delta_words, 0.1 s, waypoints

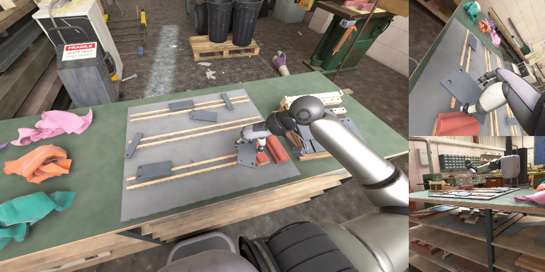R 139 431 276, 0 100 -2, -97 0 24, 37, tips 13 5 105, 13 70 105, 5 38 53, -9 37 47. Base. Head -14 53. Camera 1353, 0 80 61, 100 0 0

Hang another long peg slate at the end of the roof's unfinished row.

R right 94 up 9 away 37 tipnear 1 cw 28 close 15t501512500i501488499m500500500r500499500 B500500500 E503500
